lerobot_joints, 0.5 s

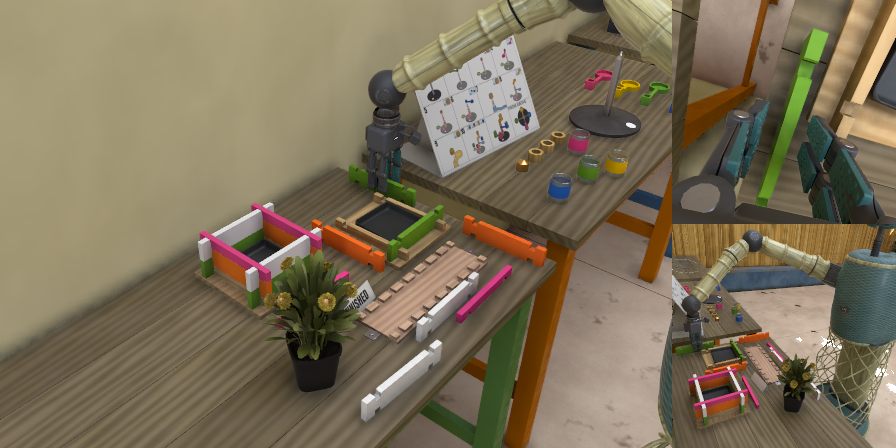R joints 115 32 25 75 -47 -53 23, 876 -412 45, -1 0 -100, 15 99 0, 42. Torso joints 649. Base. Camera 224 890 911, 43 -70 -57, -85 -52 0
{"j1.pos": 114.6, "j2.pos": 32.2, "j3.pos": 24.6, "j4.pos": 74.9, "j5.pos": -47.4, "j6.pos": -52.6, "j7.pos": 23.2, "grip.pos": 38, "t1.pos": 648.6, "forward.pos": 0.0, "left.pos": 0.0, "turn_left.pos": 0.0}

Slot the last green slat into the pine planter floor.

{"j1.pos": 114.7, "j2.pos": 32.3, "j3.pos": 24.7, "j4.pos": 74.9, "j5.pos": -47.4, "j6.pos": -52.4, "j7.pos": 23.1, "grip.pos": 0, "t1.pos": 648.5, "forward.pos": 0.2, "left.pos": 0.0, "turn_left.pos": 0.0}
